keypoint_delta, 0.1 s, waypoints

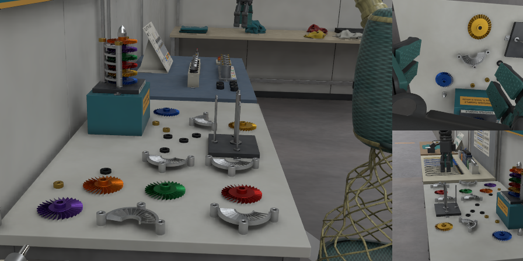R 189 186 1993, -2 100 1, -25 1 -97, 102. Base. Camera 579, 1 30 95, 100 -3 0

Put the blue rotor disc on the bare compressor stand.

R476533505470499497494498510
